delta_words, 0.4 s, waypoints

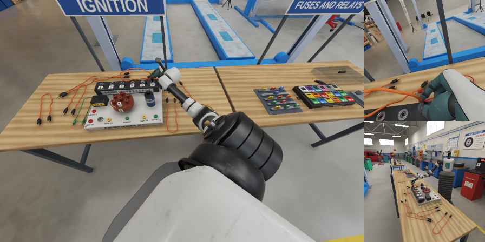R -189 511 700, -81 57 12, 14 -1 99, 0, tips 12 40 123, 18 54 124, 7 45 63, -10 42 56, -22 42 51. Base. Head -52 55. Camera 640, 2 83 56, 100 -2 0

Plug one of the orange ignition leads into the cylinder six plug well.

R right 3 down 27 near 1 tipnear 2 tipright 2 open 1t507531485i505472484m500500500r500500500l500500500 B500500500
